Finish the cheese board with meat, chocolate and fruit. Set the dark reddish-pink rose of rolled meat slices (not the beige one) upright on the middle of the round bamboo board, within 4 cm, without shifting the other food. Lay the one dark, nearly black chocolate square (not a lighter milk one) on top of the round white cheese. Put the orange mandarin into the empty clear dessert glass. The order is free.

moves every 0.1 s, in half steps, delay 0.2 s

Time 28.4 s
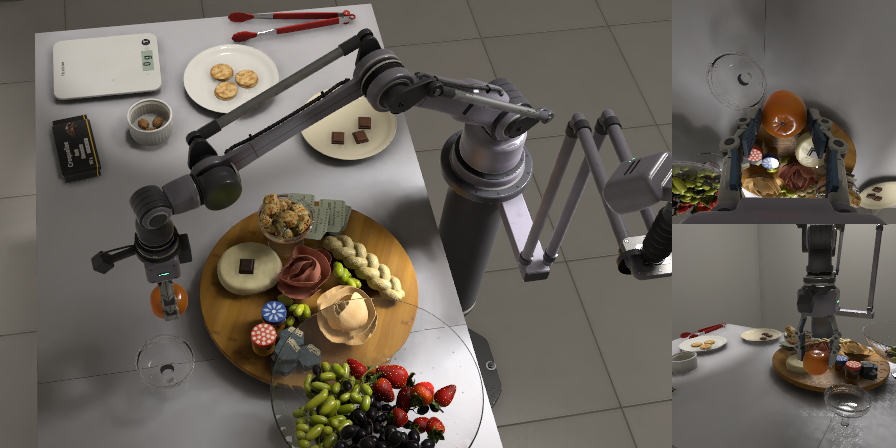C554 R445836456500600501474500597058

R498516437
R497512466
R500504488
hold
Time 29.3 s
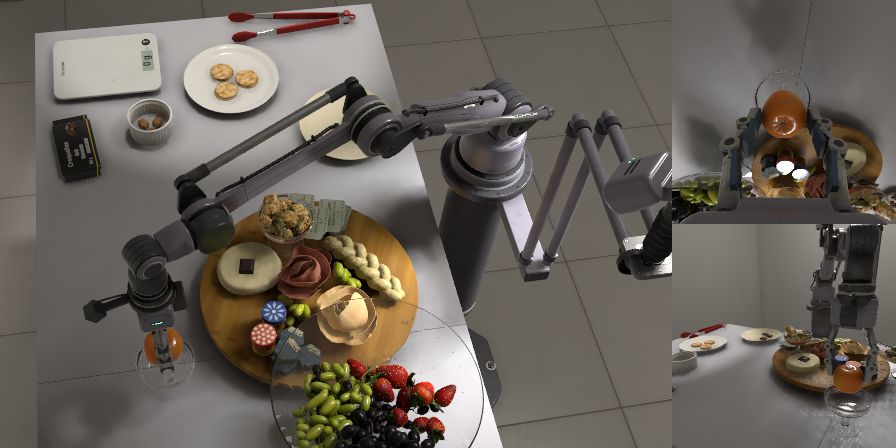C554 R445839439500600500474500597058

R497538495
R499534498
R500530500
R500526500
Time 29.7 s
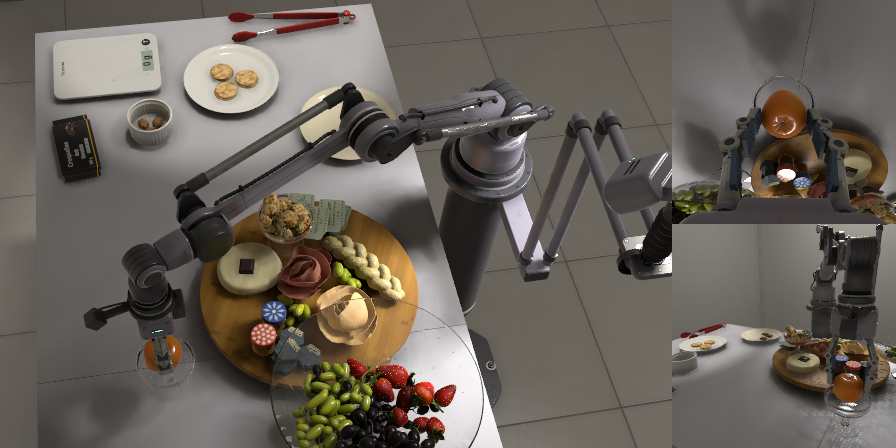C554 R444845439500600500474500597058

R500516500
hold
hold
hold
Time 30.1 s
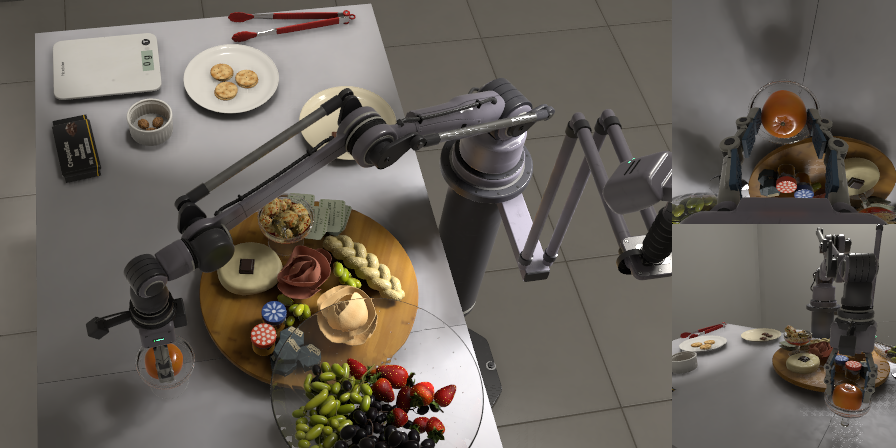C554 R444850438500600500474500597058

R500498500500500500506
hold
R500500500
hold
R500490500
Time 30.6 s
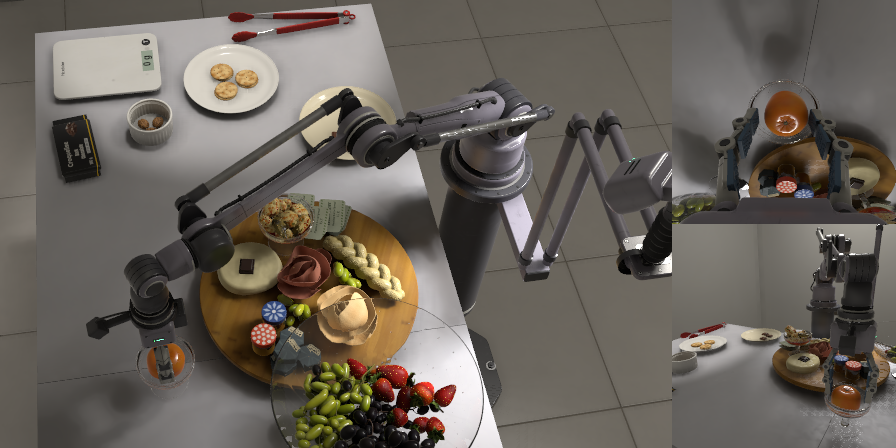C554 R444850438500600500474500597064

R503468501
R508450505
R513444509
R525440517
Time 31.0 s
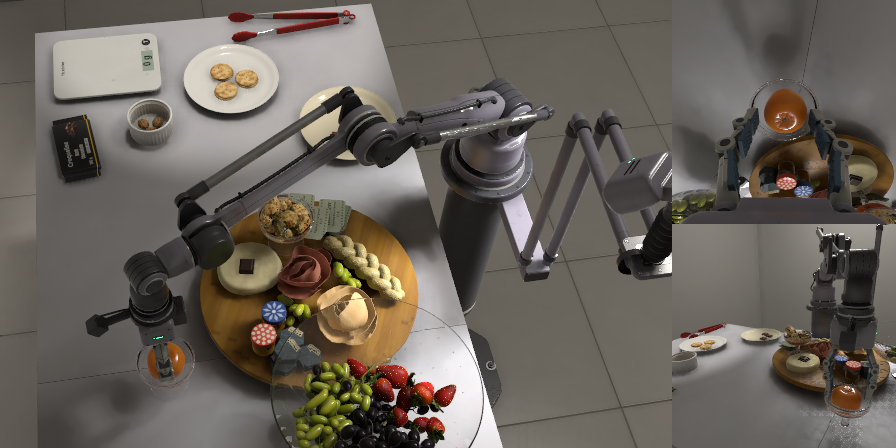C554 R444847439500600500474500597064

R543434530
R551436534500500500521
R544446531
R530462521
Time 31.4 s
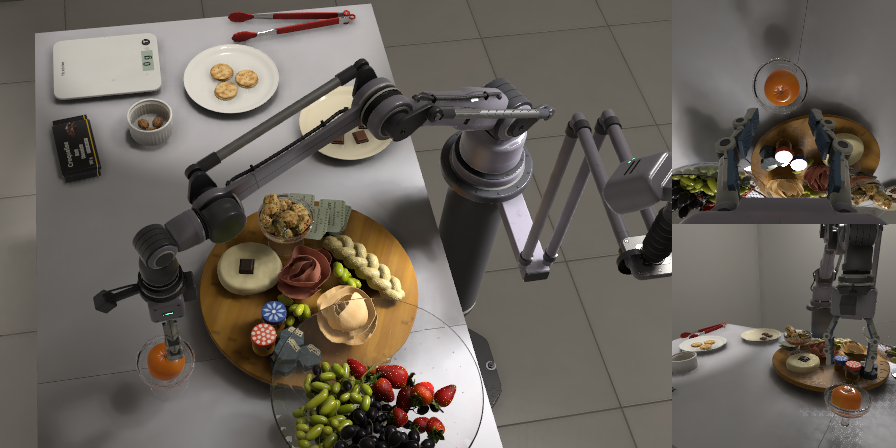C554 R450834442500600500474500597064

R514484510
hold
hold
R499500498
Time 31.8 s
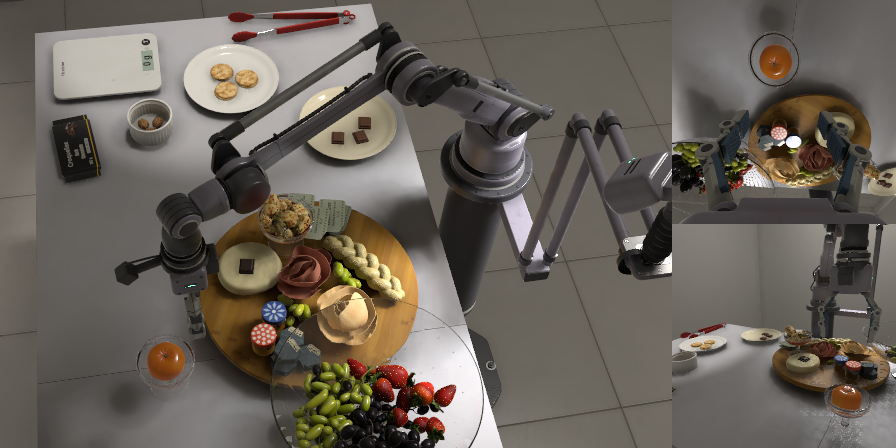C554 R457825447500600500474500597085

hold
hold
hold
hold
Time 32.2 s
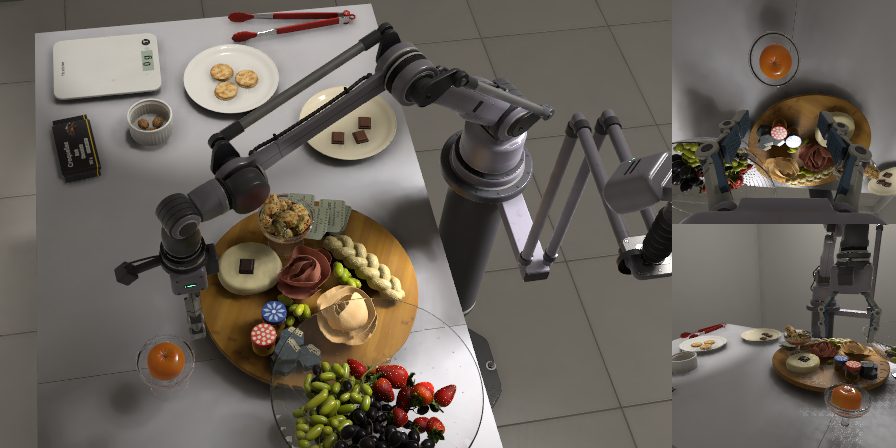C554 R457825447500600500474500597085

hold
hold
hold
hold
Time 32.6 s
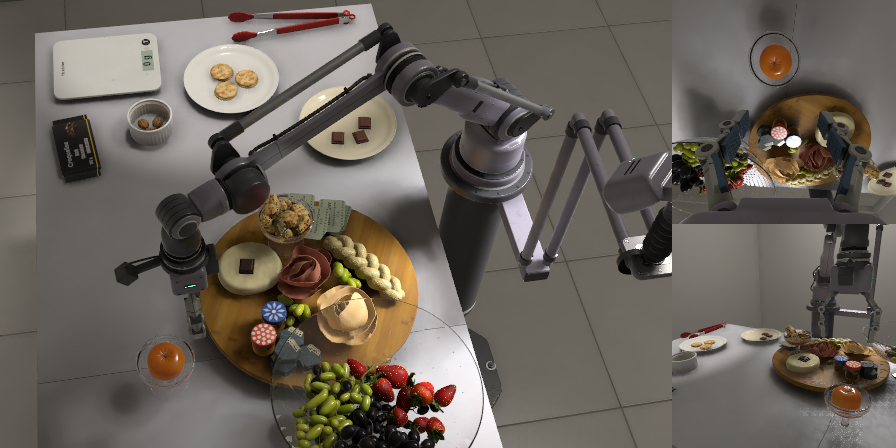C554 R457825447500600500474500597085

hold
hold
hold
hold
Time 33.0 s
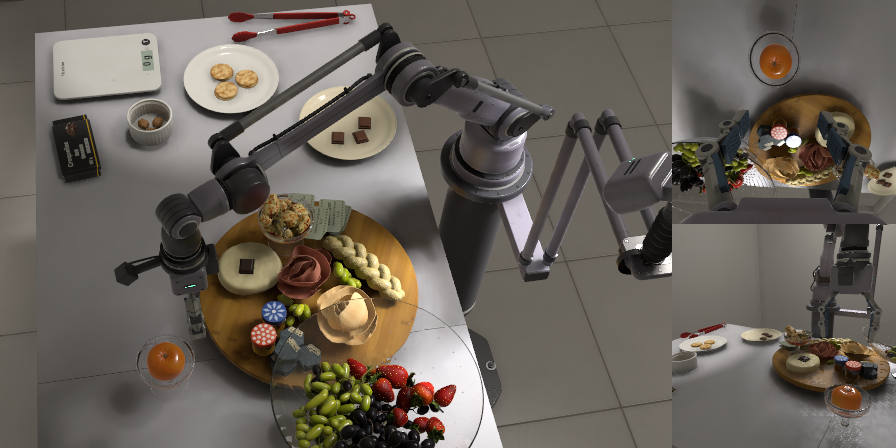C554 R457825447500600500474500597085

done
